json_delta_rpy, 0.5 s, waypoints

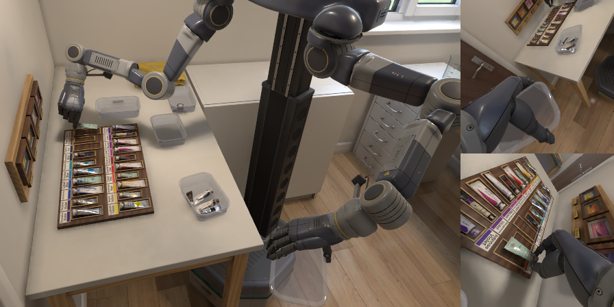R 478 -473 60, 19 -18 -97, 57 82 -4, 1, tips 16 36 124, 17 59 125, 7 45 62, -10 43 56, -22 41 51. L 424 418 153, 0 0 -100, -50 87 0, 96, tips 16 17 121, 21 -113 120, 4 -108 124, -12 -110 120, -27 -105 102. Base. Camera 919 578 804, -61 -48 -63, -67 74 9

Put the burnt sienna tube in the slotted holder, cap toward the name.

{"right": {"position": {"x": -0.1, "y": 1.5, "z": -2.6}, "rotation": {"roll": -0.2, "pitch": -0.1, "yaw": -0.1}, "grip": 0.00, "thumb": {"thumb_x": 1.0, "thumb_y": 6.0, "thumb_z": -1.0}, "index": {"index_x": 0.0, "index_y": -7.0, "index_z": -2.0}, "middle": {"middle_x": 0.0, "middle_y": 0.0, "middle_z": 1.0}, "ring": {"ring_x": -0.1, "ring_y": 0.3, "ring_z": -0.2}, "little": {"little_x": -0.3, "little_y": 0.8, "little_z": 0.3}}, "left": {"position": {"x": 0.0, "y": 0.3, "z": -0.1}, "thumb": {"thumb_x": -5.1, "thumb_y": -31.9, "thumb_z": 3.0}, "index": {"index_x": -0.3, "index_y": 32.1, "index_z": 7.1}, "middle": {"middle_x": 0.0, "middle_y": 12.1, "middle_z": 1.2}, "ring": {"ring_x": 1.0, "ring_y": 13.7, "ring_z": 3.1}, "little": {"little_x": -0.9, "little_y": 4.4, "little_z": 2.2}}, "base": {"forward": -0.1, "left": 0.2, "turn_left": 0.0}}
